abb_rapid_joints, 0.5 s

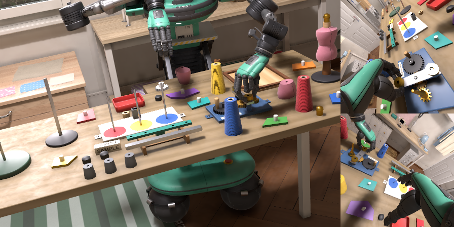R joints 89 51 -70 129 57 -92 72, 452 -95 205, 1 -1 -100, 100 0 1, 96, tips 15 -12 123, 21 106 124, 4 106 125, -13 107 122, -28 104 102. L joints 77 14 -45 38 78 -75 -60, 665 131 67, 1 -1 -100, -34 94 -1, 25, tips 15 -27 124, 24 -67 125, 6 -67 126, -10 -40 66, -21 -39 60. Torso joints 224. Camera 2001 -187 671, -91 4 -42, 11 98 -14
T_ROB_R: MoveAbsJ [88.7,51.4,-70.2,129.1,56.8,-92.5,72.2], vmax, fine, tool0;
T_ROB_R: g_MoveTo 96.0;
T_ROB_R: Set_thumb [14.9,-12.0,123.1];
T_ROB_R: Set_index [21.1,105.6,124.2];
T_ROB_R: Set_middle [3.9,106.3,125.3];
T_ROB_R: Set_ring [-12.5,106.7,121.6];
T_ROB_R: Set_little [-28.1,104.3,102.2];
T_ROB_L: MoveAbsJ [76.7,14.3,-45.5,38.0,77.7,-74.8,-60.0], vmax, fine, tool0;
T_ROB_L: g_MoveTo 24.9;
T_ROB_L: Set_thumb [15.1,-26.9,124.5];
T_ROB_L: Set_index [24.1,-66.9,125.1];
T_ROB_L: Set_middle [5.9,-66.7,125.9];
T_ROB_L: Set_ring [-9.7,-40.4,66.1];
T_ROB_L: Set_little [-21.1,-39.3,59.7];
Set_torso [223.7];

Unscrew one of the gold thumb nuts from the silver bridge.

T_ROB_R: MoveAbsJ [88.7,51.3,-70.2,129.1,56.8,-92.6,72.3], vmax, fine, tool0;
T_ROB_L: MoveAbsJ [69.4,22.0,-47.0,59.0,66.5,-66.6,-27.3], vmax, fine, tool0;
T_ROB_L: g_MoveTo 6.2;
T_ROB_L: Set_thumb [17.2,-50.3,116.5];
T_ROB_L: Set_index [22.4,-55.5,121.9];
T_ROB_L: Set_middle [6.0,-53.0,120.1];
T_ROB_L: Set_ring [-9.6,-40.3,61.1];
T_ROB_L: Set_little [-20.1,-39.4,56.4];
